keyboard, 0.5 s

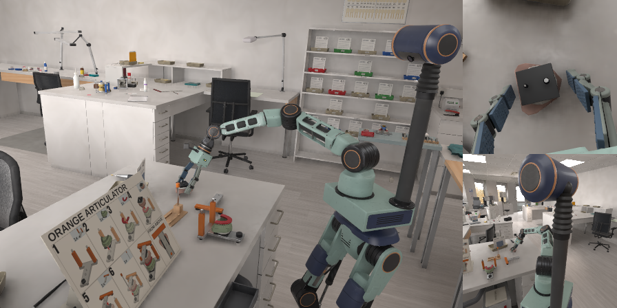R -183 666 1507, -45 86 -25, -49 -1 87, 88. Base. Camera 701, 2 32 95, 100 -5 0

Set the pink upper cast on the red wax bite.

> x28
